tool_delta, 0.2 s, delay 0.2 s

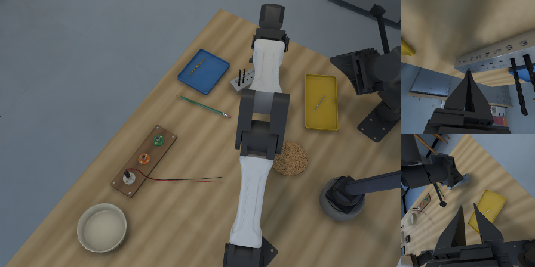R 308 847 646, -62 70 34, 75 41 52, 24. L 145 977 724, 11 82 56, -98 -1 20, 1. Camera 1018, -4 89 46, 100 4 0

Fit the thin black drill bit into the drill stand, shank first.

R500500500500500500500 L501500500500500500525
